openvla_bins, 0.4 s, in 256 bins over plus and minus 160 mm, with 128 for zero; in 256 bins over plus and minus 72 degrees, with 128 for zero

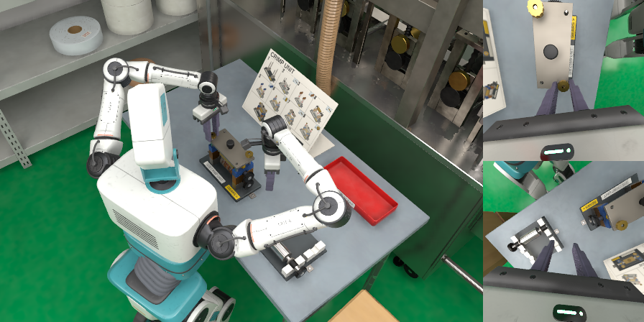R 94 66 1496, -1 63 77, 3 -77 63, 46. L -112 -99 1692, 0 63 77, -67 57 -47, 29. Base. Camera 1422, 0 -64 -77

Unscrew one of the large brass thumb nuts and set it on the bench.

128 128 128 128 128 128 92 128 126 126 127 105 100 0 128 128 128
